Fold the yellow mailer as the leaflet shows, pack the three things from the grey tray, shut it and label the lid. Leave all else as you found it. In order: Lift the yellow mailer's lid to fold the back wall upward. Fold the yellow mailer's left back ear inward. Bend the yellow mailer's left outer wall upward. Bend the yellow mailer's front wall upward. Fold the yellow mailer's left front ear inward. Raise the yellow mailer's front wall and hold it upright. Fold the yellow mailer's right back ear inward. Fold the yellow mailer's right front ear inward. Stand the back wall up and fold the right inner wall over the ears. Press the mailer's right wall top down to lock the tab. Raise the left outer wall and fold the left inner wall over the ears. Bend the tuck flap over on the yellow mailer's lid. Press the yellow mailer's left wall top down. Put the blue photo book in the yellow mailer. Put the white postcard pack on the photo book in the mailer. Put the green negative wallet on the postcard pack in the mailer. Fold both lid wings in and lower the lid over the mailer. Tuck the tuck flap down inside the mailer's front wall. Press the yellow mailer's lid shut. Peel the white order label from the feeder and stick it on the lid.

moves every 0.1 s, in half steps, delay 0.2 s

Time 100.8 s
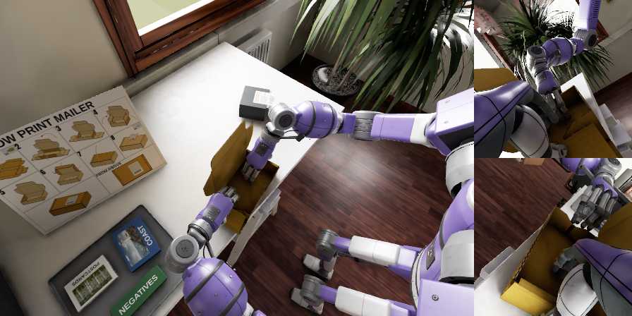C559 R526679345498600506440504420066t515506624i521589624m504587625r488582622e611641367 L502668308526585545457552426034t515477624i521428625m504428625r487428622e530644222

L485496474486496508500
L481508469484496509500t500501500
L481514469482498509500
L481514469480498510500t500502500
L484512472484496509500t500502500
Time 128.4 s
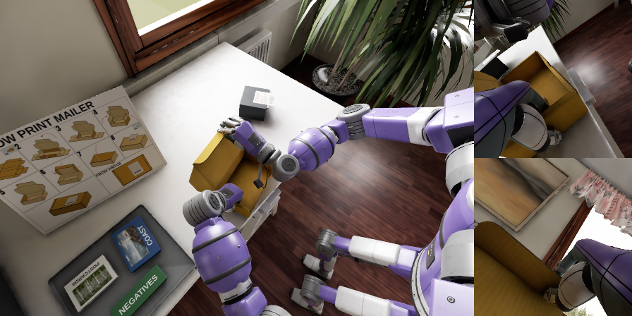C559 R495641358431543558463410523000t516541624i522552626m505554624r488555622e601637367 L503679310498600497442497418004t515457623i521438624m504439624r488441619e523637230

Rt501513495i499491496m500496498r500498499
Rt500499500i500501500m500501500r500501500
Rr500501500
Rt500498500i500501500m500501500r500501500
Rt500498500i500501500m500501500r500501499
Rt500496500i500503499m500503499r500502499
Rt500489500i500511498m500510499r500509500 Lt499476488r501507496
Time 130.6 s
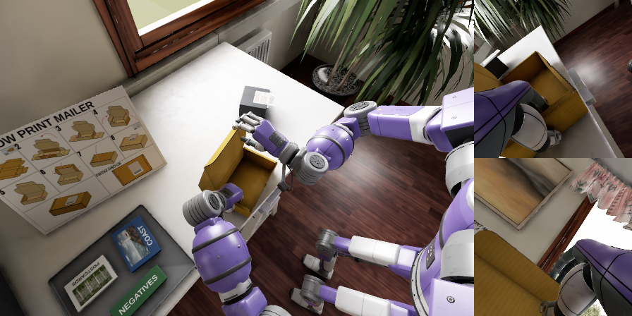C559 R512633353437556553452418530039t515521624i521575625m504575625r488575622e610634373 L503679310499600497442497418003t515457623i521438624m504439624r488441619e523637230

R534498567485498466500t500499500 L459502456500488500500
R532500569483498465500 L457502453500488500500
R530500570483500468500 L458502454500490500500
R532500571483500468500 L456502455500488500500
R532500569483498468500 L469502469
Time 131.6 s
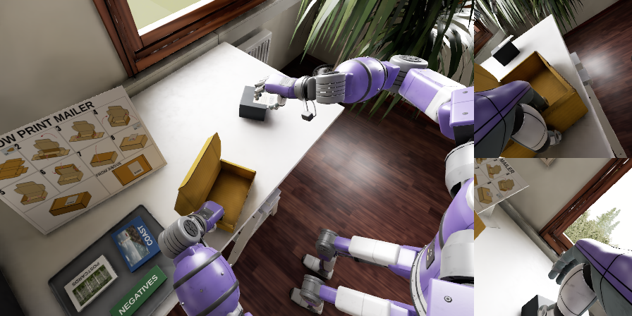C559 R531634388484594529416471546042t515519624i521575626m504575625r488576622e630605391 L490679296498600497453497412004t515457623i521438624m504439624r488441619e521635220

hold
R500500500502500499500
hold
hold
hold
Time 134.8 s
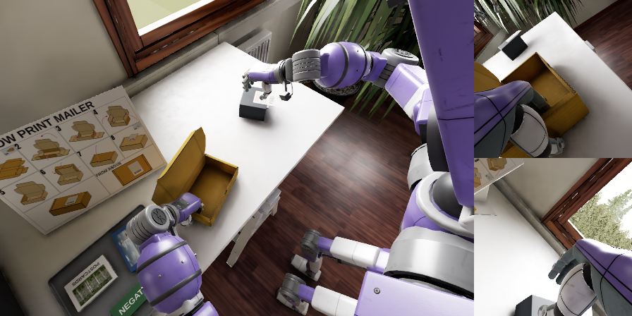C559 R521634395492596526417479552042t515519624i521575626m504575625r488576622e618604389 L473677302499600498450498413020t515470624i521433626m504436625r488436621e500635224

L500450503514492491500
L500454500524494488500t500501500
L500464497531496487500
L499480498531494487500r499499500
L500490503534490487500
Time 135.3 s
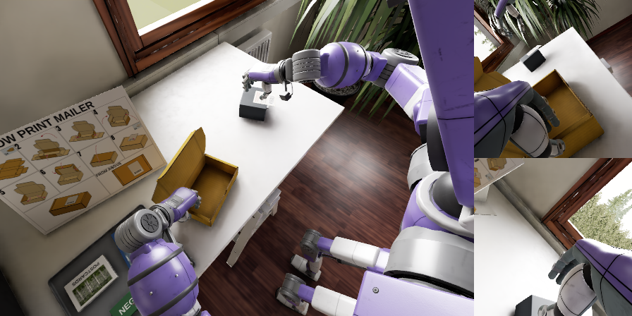C559 R521634395492596526417479552042t515519624i521575626m504575625r488576622e618604389 L473665303507599515456516412020t515471624i521436625m504436625r488435621e501635219

L503496503534488487500
L503498503532488489500
L503498503531490490500
L503498503532490489500
L501498502532490489500
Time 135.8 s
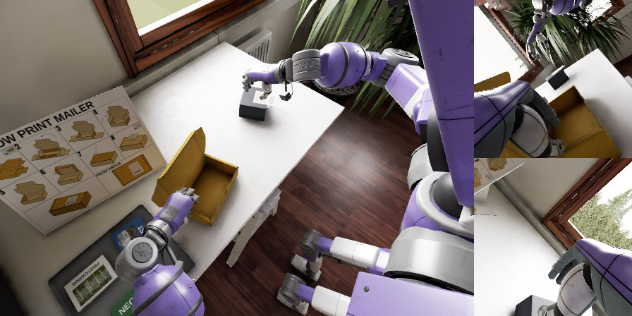C559 R521634395492596526417479552042t515519624i521575626m504575625r488576622e618604389 L474662304514589544468546417020t515471624i521436625m504436625r487434621e509641215

L503498503532488489500
L503498503532488489500
L503502503531490490500
L501508504528490490500
L503514503522492492500
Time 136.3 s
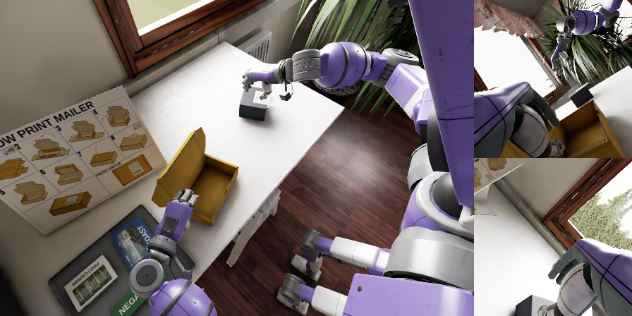C559 R521634395492596526417479552042t515519624i521575626m504575625r488576622e618604389 L475661306516570570482571432020t515471624i521436625m504436625r487434621e518649216

L501520502512496495500
L501524502
L501524502
L501530502
L501534502t499507501
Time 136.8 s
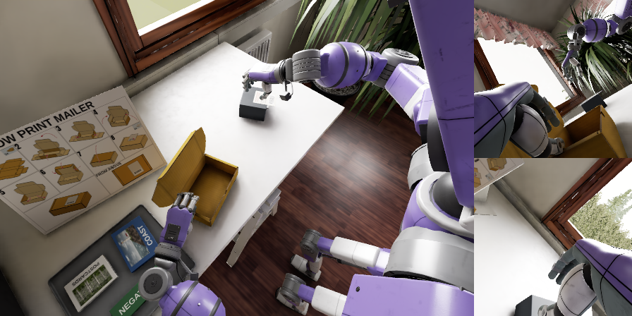C559 R521633395492596526417479552042t515519624i521575626m504575625r488576622e618604389 L475665307516561577487579440014t516465623i521436625m504436625r487434621e523652219

L503534503t499512503
L504530505t498518504
Lt498523505
L504524507t498527506
Lt498530506
L504518507t498534506
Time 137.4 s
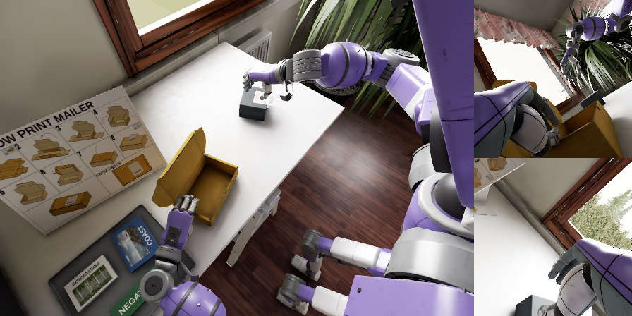C559 R521633395492596526417479551042t515519624i521575626m504575625r488576622e618604389 L474667306516562577487579440005t516455620i521436625m504436625r487434621e523652219

L505502509t498536505
L505486512t498537504
L506472513t498535502
L506464510497498500500t499528501
L505458496490496501500t500517500e493488470
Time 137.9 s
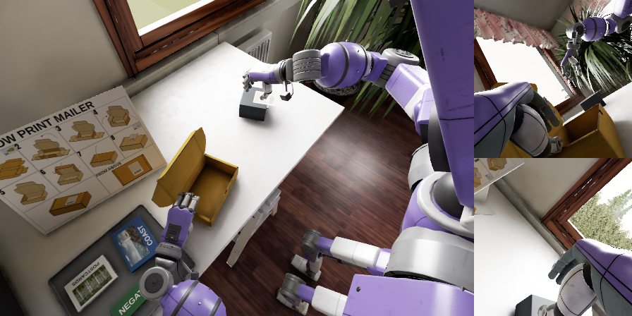C559 R521634395492596526417479552042t515519624i521575626m504575625r488576622e618604389 L475663308516562577487578439024t514475625i521436625m504436625r487434621e522652219

L505456481481494503500t501499500
L504464468471492503500t501480500
L505470462467490504500t501477499
L503474461467490504500t501483499
L502474459467490504500t501491499
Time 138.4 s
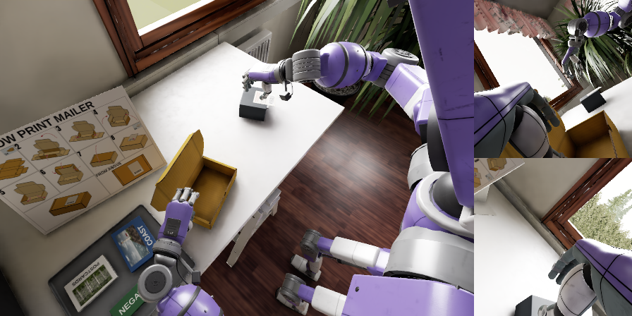C559 R521634395492596526417479552042t515519624i521575626m504575625r488576622e618604389 L476654303511574566489567426033t514484626i521436625m504436625r487434621e519646206

L502476459465490506500
L503480466470492505500
L502488480483496501500
hold
hold
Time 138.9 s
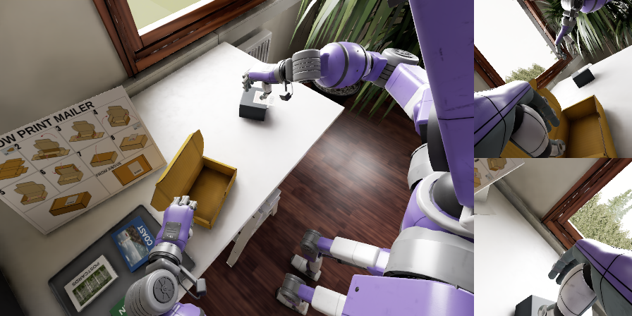C559 R521634395492596526417479552042t515519624i521575626m504575625r488576622e618604389 L477649293503590543494543410020t515471625i521436625m504436625r487434621e514636195

hold
hold
hold
L501498502
hold
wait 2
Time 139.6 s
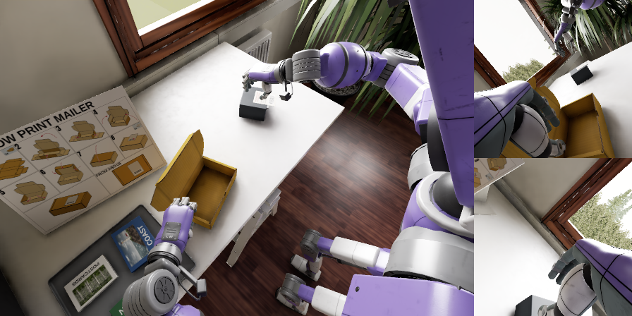C559 R521634395492596526417479552042t515519624i521575626m504575625r488576622e618604389 L477648293503591542494542410020t515471624i521436625m504436625r487434621e514636195

E506499
E527496
E558491
E586487
E598484
E587486
E558491
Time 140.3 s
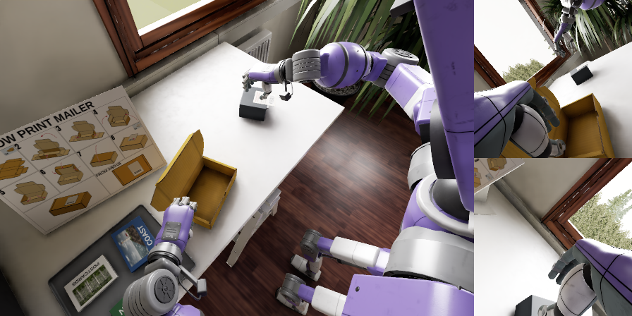C559 R521634395492596526417479552042t515519624i521575626m504575625r488576622e618604389 L477648293503591542494542410020t515471624i521436625m504436625r487434621e514636195

hold
hold
hold
hold
hold
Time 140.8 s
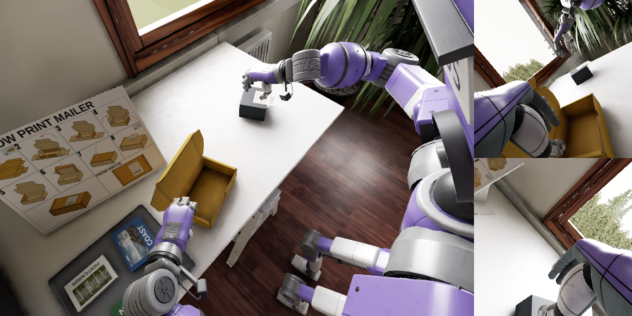C559 R521634395492596526417479552042t515519624i521575626m504575625r488576622e618604389 L477648293503591542494542410020t515471624i521436625m504436625r487434621e514636195

hold
Li500499500
Lt499504501i499494502m500503498r501501500
Lt499517502i498480503m501515486r501512493
Lt500531501i496471501m502520468r502522476
Lt500533498i495469497m502513461r502524457
Lt500525496i496479495m501505467r502513458
Lt500513497m500500483
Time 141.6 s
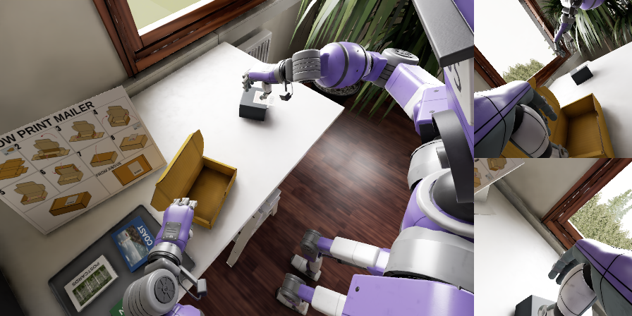C559 R521634395492596526417479552042t515519624i521575626m504575625r488576622e618604389 L477648293503591542494542410047t515494627i518410628m505455600r489454604e514636195

Lm500501492r500498488
hold
Lr500499497
hold
R489500496492498502500 L497502495500492498500
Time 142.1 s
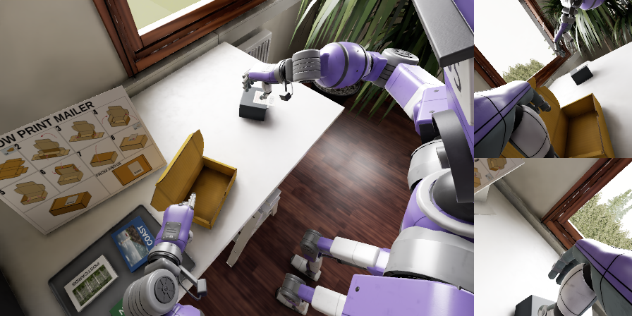C559 R521634395492596526417479552042t515519624i521575626m504575625r488576622e618604389 L477648293503591542494542410070t515512623i515399625m506457574r490460567e514636195

R469500488476496503500 L491504486497476495500
R453500479466496505500 L487506478496466493500
R448500476462496506500 L487508476496462493500
R449500480462496506500 L487508478496464493500
R449502480462494506500 L485506478494464493500
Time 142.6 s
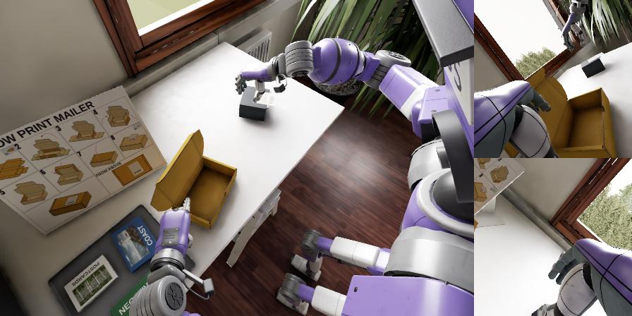C559 R513634391489599505416488553042t515519624i521575626m504575625r488576622e611606389 L474649289499591541515540410070t515512623i515399625m506457574r490460566e518636190

R449504480462494506500 L485506477494462493500
R449502478462494506500 L485508477496462493500
R449502478462496506500 L487508478496462493500
R449502480465496507500 L487508478496464493500
R449504480462496506500 L485508478496464493500
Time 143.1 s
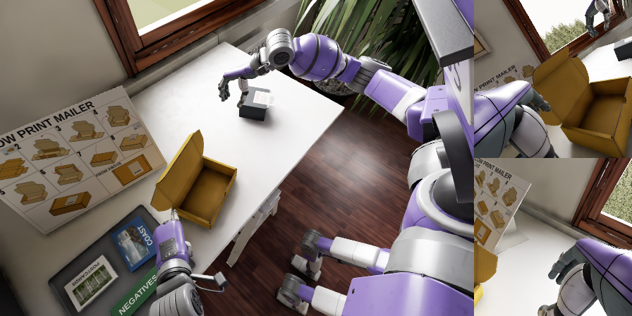C559 R499634384485594470414502550042t515519624i521575626m504575625r488576622e600610387 L470651282492593535547535419070t515512623i515399625m506457574r490460566e524637187

R451506479462496506500 L485508478496464493500
R449506478462496506500 L484506481496462491500
R449506478464496505500 L484506483494462491500
R448504476462494506500 L483508485494462493500
R449504478463494508500 L481508488496462493500
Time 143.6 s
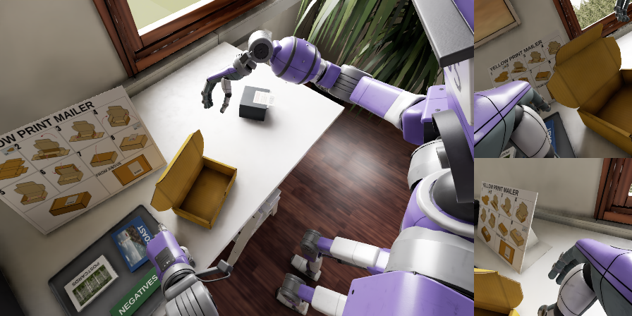C559 R485635377483577439411514544042t515519624i521575626m504575625r488576622e587615382 L466653277488595529574527439070t515512623i515399625m506457574r490460566e528643191

R460506484473498506500 L478508490496464493500
R480504490486500503500 L476508493494464493500
L476508495494464493500
L475506499496464493500
L472508504496462493500
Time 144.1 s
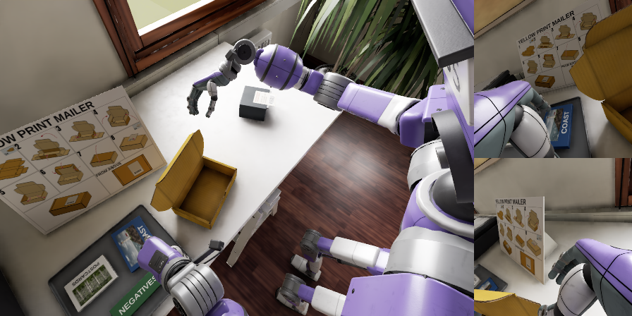C559 R477635373482563424409519538042t515519624i521575626m504575625r488576622e578617378 L460656274487597521592520467070t515512623i515399625m506457574r490460566e528649201

L469510506494464491500
L467510509494464491500
L466508511494462493500
L466508513496464493500
L466510513496464493500
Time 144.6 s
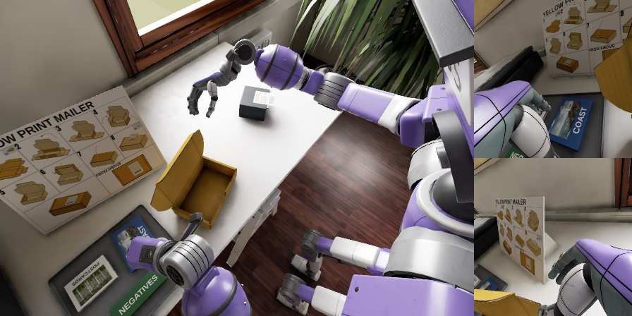C559 R477635373482563424409519538042t515519624i521575626m504575625r488576622e578617378 L452658275488599512599512500070t515512623i515399625m506457574r490460566e522651217

L464510514496464493500
L464508514494464493500
L464508514494462493500
L464510512494464493500
L464510514496464493500
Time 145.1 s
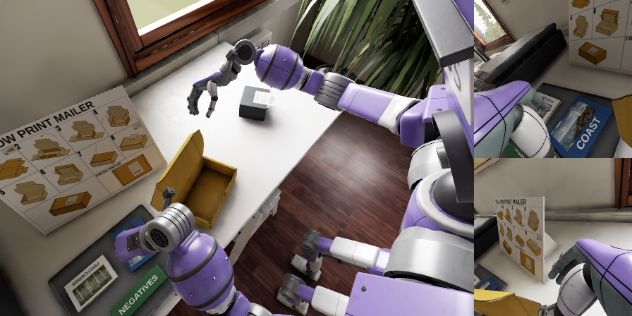C559 R477635373482563425409519538042t515519624i521575626m504575625r488576622e578617378 L442660278493600506594505533070t515512623i515399625m506457574r490460566e515648234

L466508513496464493500
L466508513497464495500
L464508512494462493500
L473508508497472495500
L487504505
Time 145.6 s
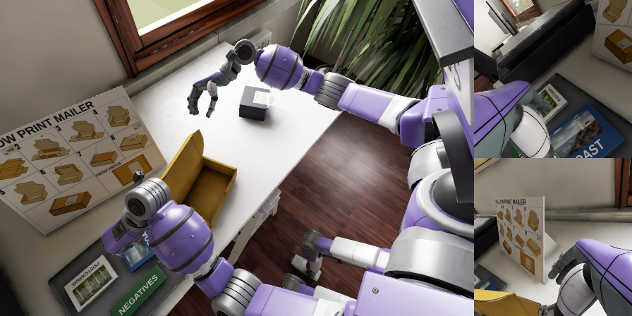C559 R477635373482563425409519538042t515519624i521575626m504575625r488576622e578617378 L433663281499600500578500563070t515512623i515399625m506457574r490460566e507639250

L498502500500498500500
hold
hold
hold
hold
hold
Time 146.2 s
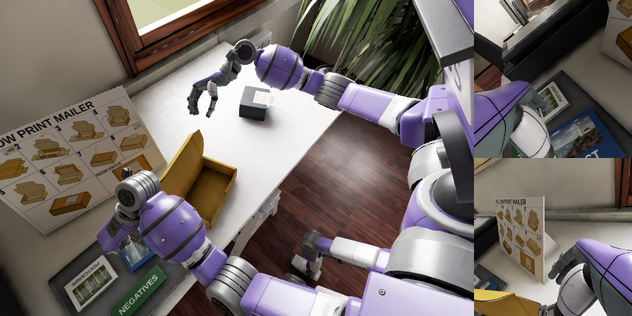C559 R477635373482563424409519538042t515519624i521575626m504575625r488576622e578617378 L431663282500600500574500567070t515512623i515399625m506457574r490460566e506637252

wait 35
L500530500505500505500
L502558498512502510500
L504564497512502510500
L502552498508502509500
L500544500
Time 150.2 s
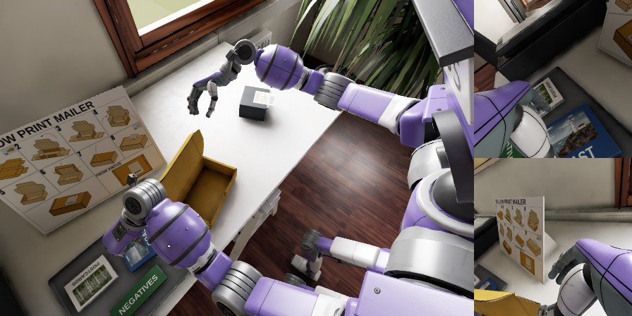C559 R477635373482563424409519538042t515519624i521575626m504575625r488576622e578617378 L431672282495600506575500566070t515512623i515399625m506457574r490460566e510642249

L500534500
L500520500
hold
Li500495498
Li500494498
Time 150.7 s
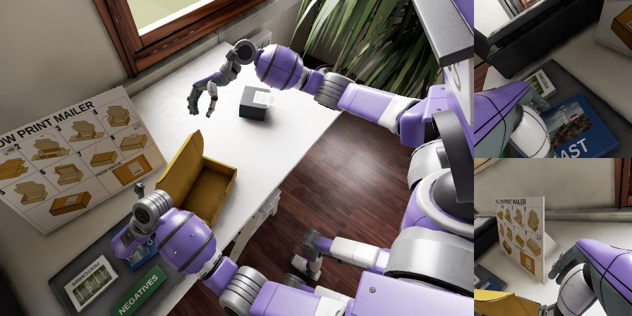C559 R477635373482563424409519538042t515519624i521575626m504575625r488576622e578617378 L431680282493599507576500566070t515512623i515399625m506457574r490460566e513645248

Li500495498
Li500497499
Lt500491501i500505501
Li500505501
Lt500495501i500505501
Lt500492502i500505501
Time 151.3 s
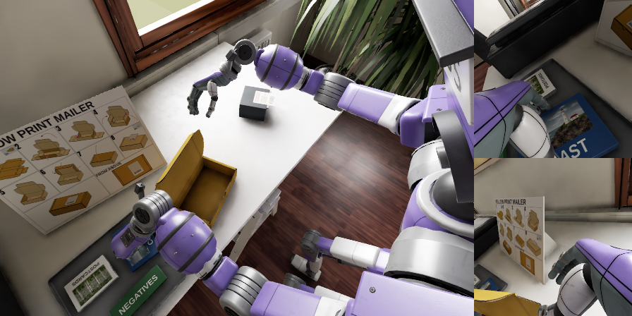C559 R477635373482563424409519538042t515519624i521575626m504575625r488576622e578617378 L431680282493600507575500566066t515508624i515399625m506457574r490460566e513645248

Lt500483503i500512502m500500497r500500497
Lt501474503i501519503
Lt501474503m500500497r500500497
Li500518503m500500497r500500497
Lt501475503m500500497
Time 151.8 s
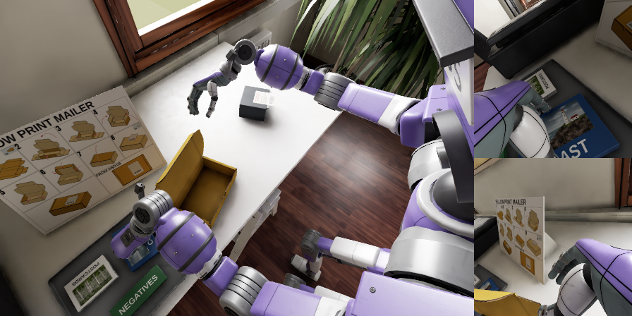C559 R477635373482563424409519538042t515519624i521575626m504575625r488576622e578617378 L431680282493599507575501566064t515508624i516402626m506457571r490460563e513645248

Lm500500497r500500497
hold
Lm500500497r500499497
L500494500
L500478500m500500497r500499498
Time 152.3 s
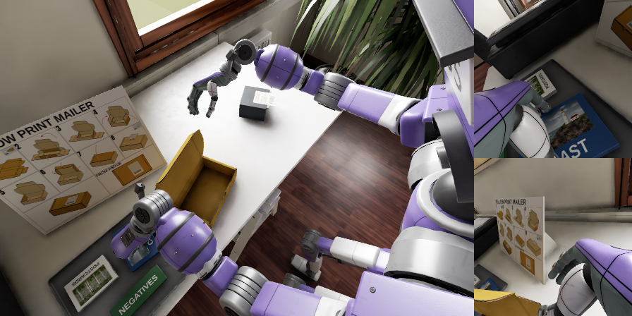C559 R477635373482563424409519538042t515519624i521575626m504575625r488576622e578617378 L431680282493599507576501566064t515508624i515402626m506457567r490459559e513645248

L508454500502502500500e492498489
L528432498500512502500m500499498r500499498e499506478
L550422496500522502500
L565430497500530502500
L570450502500534500500
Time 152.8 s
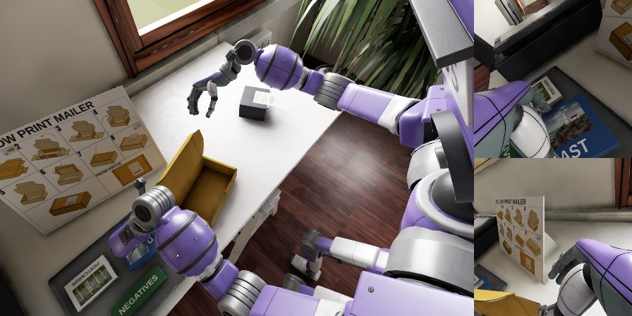C559 R477635373482563424409519538042t515519624i521575626m504575625r488576622e578617378 L437667281493599508580501559064t515508624i515402626m506456563r490458556e513646244

L570472504498536500500
L569486506498538502500
L567496507498538502500
L565498507500536500500
L565500507500536500500e528514456
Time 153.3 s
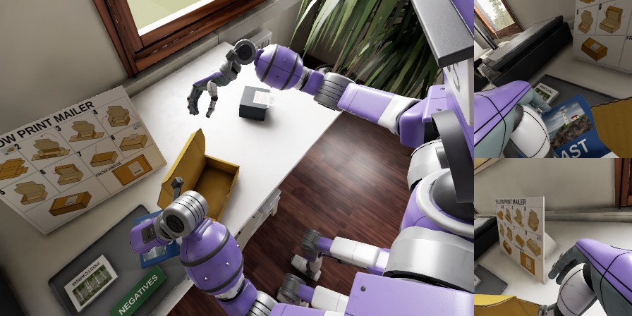C559 R477635373482563424409519538042t515519624i521575626m504575625r488576622e578617378 L455660283493599510595503531064t515508624i515402626m506456563r490458556e521652234

L563500508500536502500
L562500512500536502500
L560500522500536502500
L554500544498536500500
L546502564498534500500
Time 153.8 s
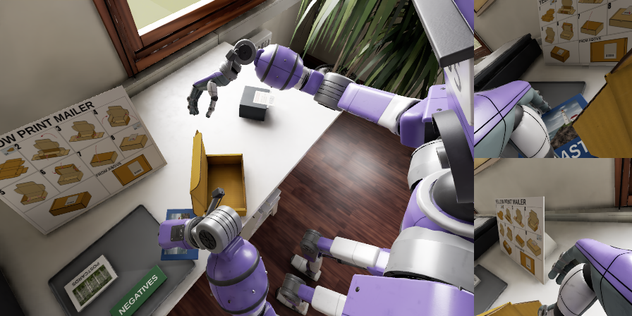C559 R477635373482563424409519538042t515519624i521575626m504575625r488576622e578617378 L472660286495599512600505498064t515508624i515402626m506456563r490458556e528655224

L529502582500528502500
L519504592500522502500
L514504597500520500500e482492561
L513502595500520500500e474486552
L512502598502520502500e456474544
